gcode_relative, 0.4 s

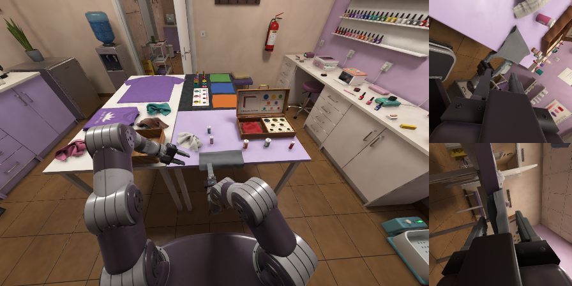R 529 -6 785, 98 10 20, -20 -2 98, 65. L 517 125 896, 12 -74 -66, 43 -56 71, 41. Base. Camera 24 -4 1506, 70 -5 -71, -6 -100 0

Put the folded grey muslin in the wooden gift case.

T1 G91 G1 X6.8 Y0.7 Z3.5
